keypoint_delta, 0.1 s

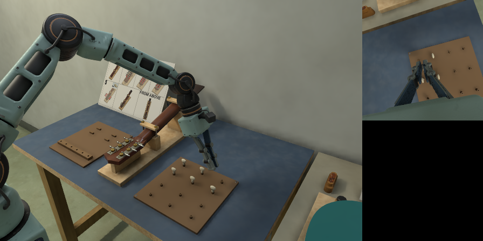R 90 587 744, 34 91 -24, -59 1 -81, 7. Base. Camera 672, -1 50 87, 100 2 0

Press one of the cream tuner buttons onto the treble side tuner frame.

R486479487446518531454518543 B500500500
